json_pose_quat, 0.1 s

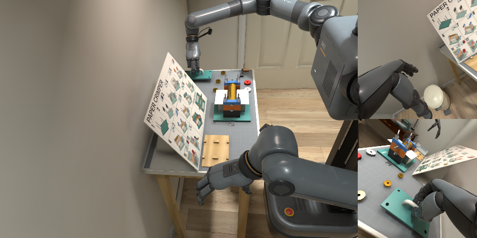R 604 -350 863, 0 1 -100, 5 100 1, 7, tips 17 35 123, 25 58 124, 6 58 124, -13 40 63. L 479 426 998, 0 0 -100, -100 -1 0, 96, tips 17 13 122, 29 -106 123, 6 -107 125, -18 -107 121. Base. Camera 481 778 1609, 17 -70 -69, -99 -10 -14
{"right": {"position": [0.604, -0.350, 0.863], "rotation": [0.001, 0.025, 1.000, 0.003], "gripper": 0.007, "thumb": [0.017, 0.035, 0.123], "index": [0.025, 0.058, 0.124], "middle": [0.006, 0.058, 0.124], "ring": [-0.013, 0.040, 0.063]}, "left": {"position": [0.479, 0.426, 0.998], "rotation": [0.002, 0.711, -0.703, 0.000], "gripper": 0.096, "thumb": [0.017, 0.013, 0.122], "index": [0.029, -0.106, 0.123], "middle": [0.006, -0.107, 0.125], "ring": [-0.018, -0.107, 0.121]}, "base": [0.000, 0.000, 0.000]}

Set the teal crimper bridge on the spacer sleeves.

{"right": {"position": [0.603, -0.350, 0.888], "gripper": 0.000, "thumb": [0.019, 0.049, 0.119], "index": [0.024, 0.050, 0.122], "middle": [0.006, 0.050, 0.121], "ring": [-0.013, 0.040, 0.060]}, "left": {"position": [0.479, 0.427, 0.998]}}
